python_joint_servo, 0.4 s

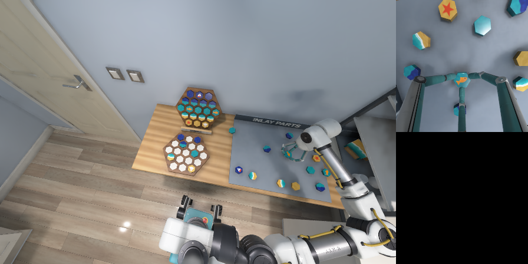R joints 107 69 -92 106 96 -97 -110, 561 -420 44, 0 0 -100, -84 54 0, 35, tips 0 -24 199, 21 12 199, -20 11 199. Torso joints 272. Base. Camera 131 6 879, 46 13 -88, 26 -97 -1
arm.servo_j([1.874, 1.203, -1.607, 1.850, 1.673, -1.692, -1.920])
arm.gripper.move(0.035)
arm.move_thumb(0.000, -0.024, 0.199)
arm.move_index(0.021, 0.012, 0.199)
arm.move_middle(-0.020, 0.011, 0.199)
torso.move(0.272)
base.move(0.000, 0.000, 0.000)

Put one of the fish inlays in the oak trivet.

arm.servo_j([1.943, 1.125, -1.560, 2.023, 1.779, -1.745, -1.885])
arm.gripper.move(0.020)
arm.move_thumb(0.000, -0.015, 0.196)
arm.move_index(0.008, 0.005, 0.195)
arm.move_middle(-0.005, 0.002, 0.195)
